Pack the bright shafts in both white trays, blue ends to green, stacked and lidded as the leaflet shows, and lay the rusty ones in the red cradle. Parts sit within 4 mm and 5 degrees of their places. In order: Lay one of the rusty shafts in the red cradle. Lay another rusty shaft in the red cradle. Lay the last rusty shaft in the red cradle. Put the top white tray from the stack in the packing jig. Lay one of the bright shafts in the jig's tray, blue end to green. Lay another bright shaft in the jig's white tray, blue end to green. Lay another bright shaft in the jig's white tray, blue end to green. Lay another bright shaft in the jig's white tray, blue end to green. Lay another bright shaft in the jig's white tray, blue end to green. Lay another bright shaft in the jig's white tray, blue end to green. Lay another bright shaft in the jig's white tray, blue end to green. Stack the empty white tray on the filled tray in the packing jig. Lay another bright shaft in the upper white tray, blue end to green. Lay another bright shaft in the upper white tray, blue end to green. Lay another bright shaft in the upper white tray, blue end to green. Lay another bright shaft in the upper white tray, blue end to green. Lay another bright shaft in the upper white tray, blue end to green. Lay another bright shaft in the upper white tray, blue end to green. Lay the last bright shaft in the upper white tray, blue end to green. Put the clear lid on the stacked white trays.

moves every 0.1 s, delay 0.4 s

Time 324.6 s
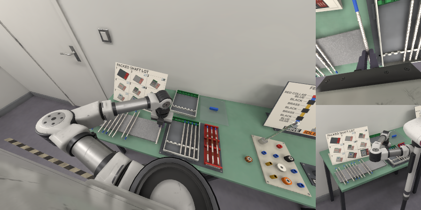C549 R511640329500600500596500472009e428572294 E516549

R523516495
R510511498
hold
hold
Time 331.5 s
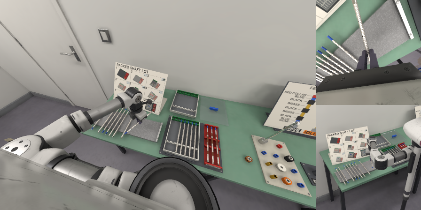C549 R473642338500600500563500422009e417572269 E516549

R526497494500539500500
R526498494499539499500
R525498494499538499500e507503517
R525499494500538500500
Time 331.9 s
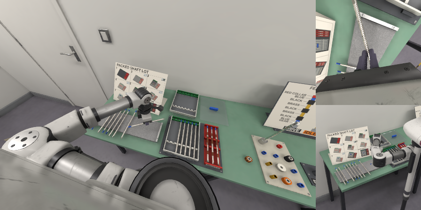C549 R485641336500600500513500401009e419570275 E516549

R525500494500539500500
R526500494500539500500
R527501493500539500500
R527501493500539500500
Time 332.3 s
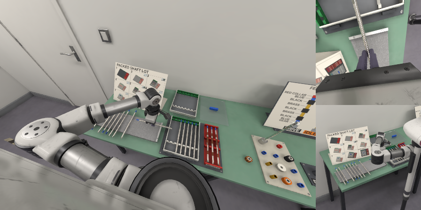C549 R495640333500600500459500409009e421570282 E516549

R527502493499538499500
R529503493499538499500
R531505493500538500500e518506527
R532507492500538500500
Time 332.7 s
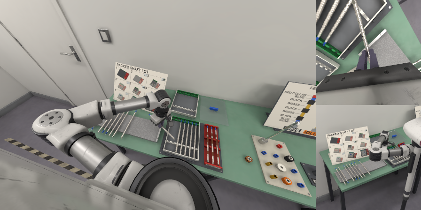C549 R506641330500600500416500445009e426570291 E516549

R532510492500536500500
R526513494500529499500
R518514496500520499500
R509510498500510500500
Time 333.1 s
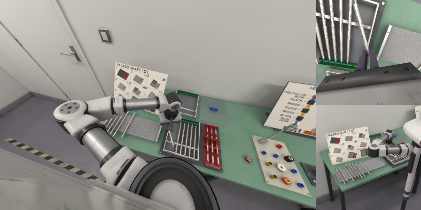C549 R519643327500600500400500497009e433572302 E516549

hold
hold
R500499499500500500500
R500500499
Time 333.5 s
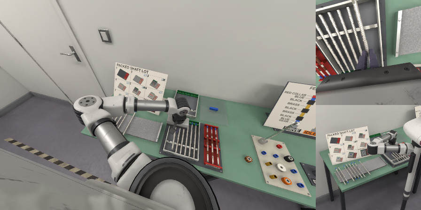C549 R527648325500600500404500528009e439574309 E516549

R500505500
R499511500500501500500
R499514500
R500514500
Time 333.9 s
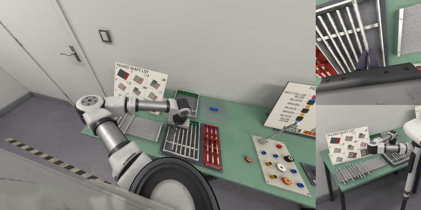C549 R527648325500600500404500528009e440574309 E516549

R500511500
R500508500500500500510
R500504500500500500505
hold
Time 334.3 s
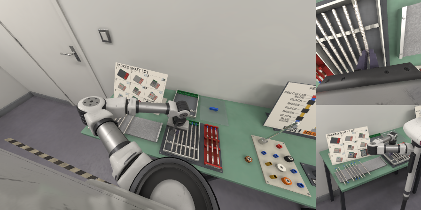C549 R527654325500600500404500529009e440577309 E516549

hold
hold
hold
hold
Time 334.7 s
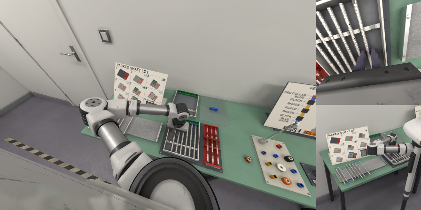C549 R527656325500600500404500529019e440578309 E516549

hold
R499489500500500500503
R496477501500497500500
R483471505500487500500e484487483
R470473508500475500500e476490472
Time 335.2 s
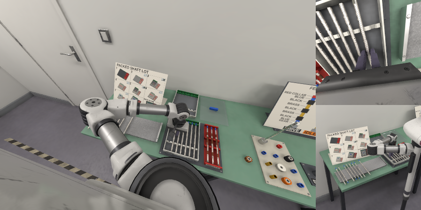C549 R527656325500600500404500529014e440578309 E516549

R462480509500466500500
R463487509500462500500
R466491509500460500500
R468494509500460500500
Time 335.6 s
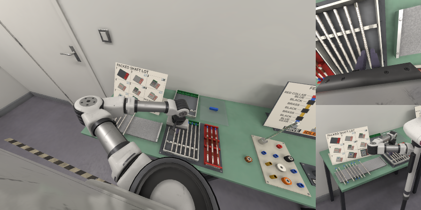C549 R522647327500600500402500517017e434573303 E516549

R469495508500461500500
R470496507500461501500
R471497507500461501500e489500479
R472498507500461500500
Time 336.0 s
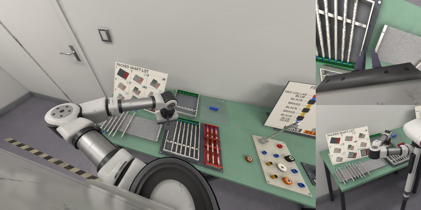C549 R508640330500600500407500464017e426569290 E516549

R472499507500461500500
R473499507500461500500
R473499507500461501500
R472499507500461501500
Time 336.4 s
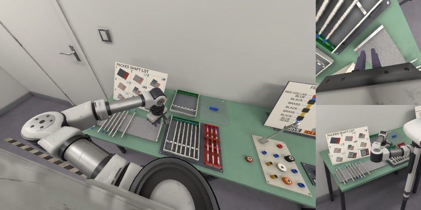C549 R495640333500600500440500420017e421570281 E516549

R472500507500461500500
R472500508501461500500
R471501508500461501500
R469502508500461501500e497503488
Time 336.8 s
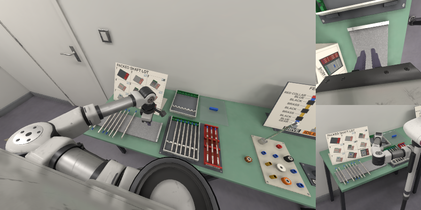C549 R484639336500600500492500400017e418569274 E516549

R468503508500461500500
R467505508501461500500
R465507509501462501500
R465510509500464501500
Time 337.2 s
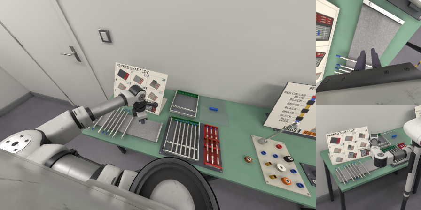C549 R472640340500600499547500412017e417569269 E516549

R471513507500471500500
R480515505500480500500
R489511502500490500500
hold
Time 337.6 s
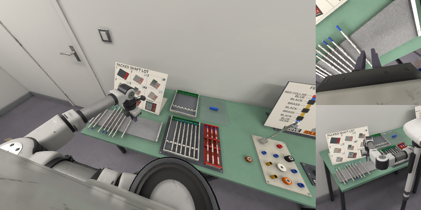C549 R458641343500600500586500449017e415570264 E516549

R500500500
R501499500501500501500
hold
R500500500500500500500
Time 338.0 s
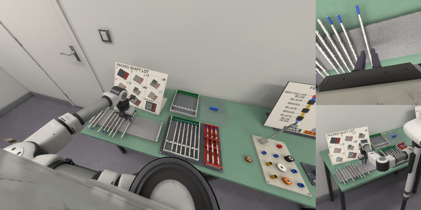C549 R450646345500600499596499472017e415572263 E516549

hold
hold
R500508500
R500515500
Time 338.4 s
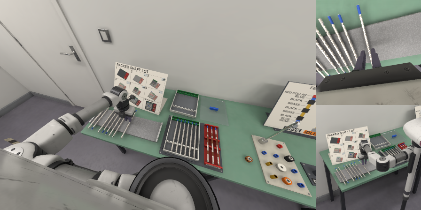C549 R451646345500600500596500472017e415572263 E516549

R500520500
R500519500
R500515500
R500510500
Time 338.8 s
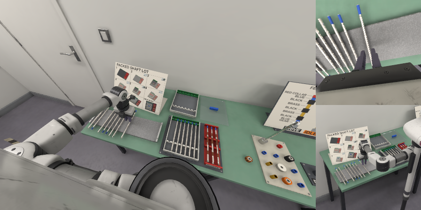C549 R451648345500600500596500472017e415574263 E516549

hold
hold
hold
R500501500500500500483
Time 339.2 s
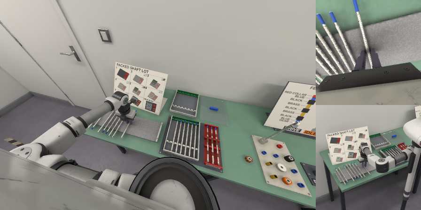C549 R451655345500600500596500472017e415577264 E516549

hold
hold
hold
hold
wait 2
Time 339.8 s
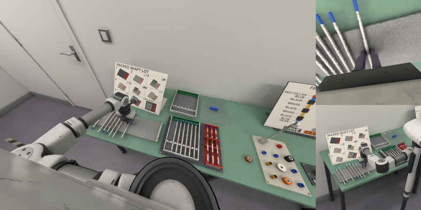C549 R451655345500600500596500472014e415577264 E516549

hold
R501489500
R505478499e500491499
R520470496
R536472491
R548478488
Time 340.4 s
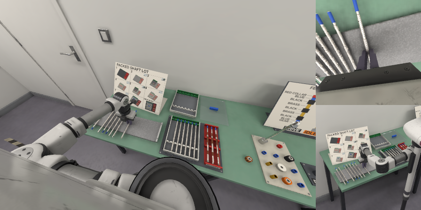C549 R451654345500600500596500472009e415576264 E516549

R553484487
R556490486
R556493486e509500528
R556496486
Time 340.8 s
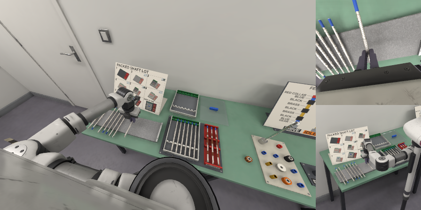C549 R463644342500600500596500472009e416571266 E516549

R556499486
R557502486
R556504486
R554508487
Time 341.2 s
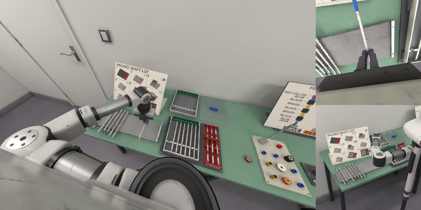C549 R487640336500600500596500472009e419570277 E516549

R549511488
R537515490
R524516493e514515520
R511510497
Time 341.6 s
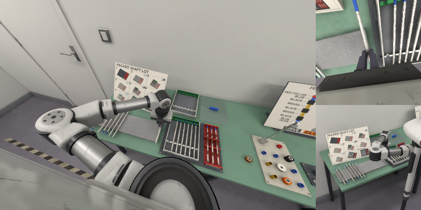C549 R510642330500600500596500472009e428571294 E516549

hold
hold
R500500500
R500501500
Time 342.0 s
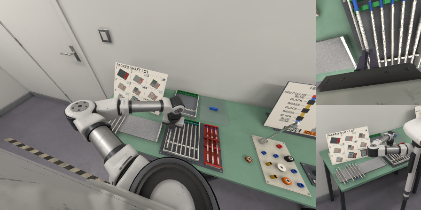C549 R521648327500600499596500472009e435576304 E516549

R500506500500501500500
R500511500
R500514500
R500514500
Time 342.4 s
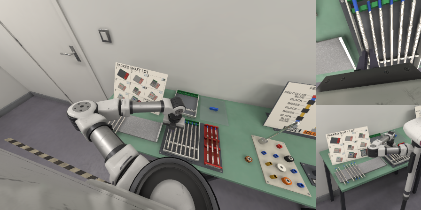C549 R521648327500600500596500472009e435576304 E516549

R500511500
R500508500500500500510
R500504500500500500503
hold
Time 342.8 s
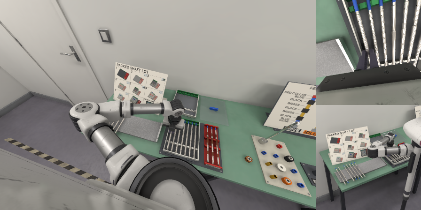C549 R521654327500600500596500471009e435579304 E516549

hold
hold
R500500500
hold
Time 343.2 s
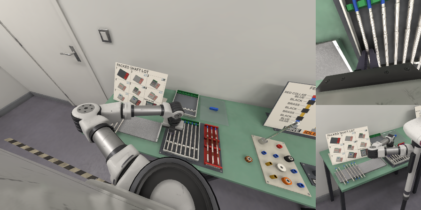C549 R521656327500600500596500471009e435580304 E516549

hold
hold
R501489500500500500506
R503477503
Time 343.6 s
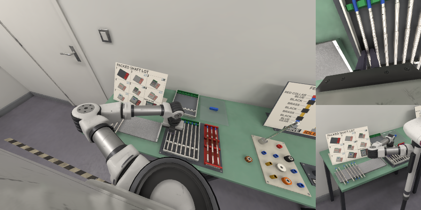C549 R521656327500600500596500471012e435580304 E516549

R511470513
R522470524
R532475533500501500500
R537482538
R539488540500501500500
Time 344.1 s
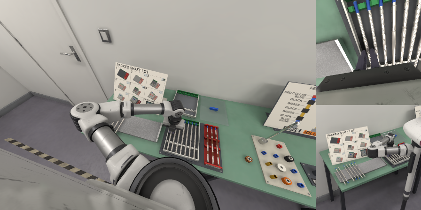C549 R522650328500600500596500471013e437576306 E516549

R539491540501501500500
R539494541501502500500
R539496541
R539499542501502500500
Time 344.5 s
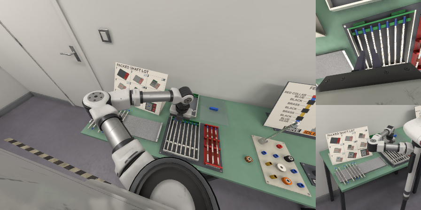C549 R535640342500600499596500471018e451573319 E516549

R539501542
R539504542501501500500
R539506541501501500500
R538509539
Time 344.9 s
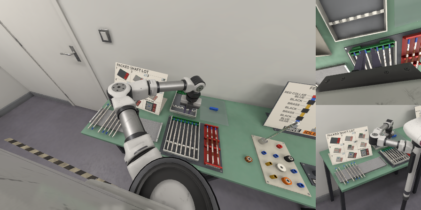C549 R551638358500600499595500469018e469572329 E516549

R534512536501501500500
R525516528
R516517518
R507512509
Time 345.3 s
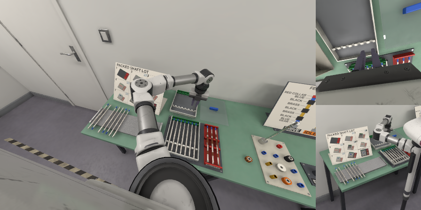C549 R568639375500600499594500467018e490574335 E516549

hold
hold
hold
hold
